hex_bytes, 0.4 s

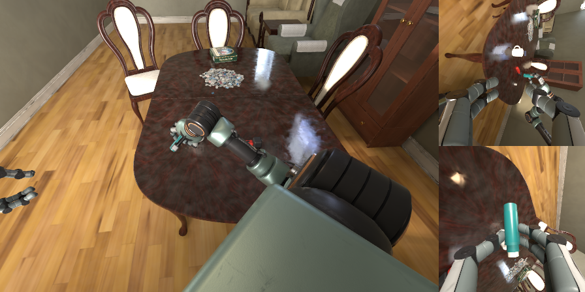R -135 499 505, -41 77 48, -75 -59 31, 17, tips 0 -18 145, 12 17 147, -12 16 146. L -492 435 271, 58 48 66, 35 -88 33, 45, tips 0 32 145, 12 -30 147, -12 -30 147. Camera 753, 0 73 68, 100 0 0

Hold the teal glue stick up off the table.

B5FB4F7596CEA70905FB58008008008008008008008008007A69518F35B37F47E8A52800800800800800800800800800
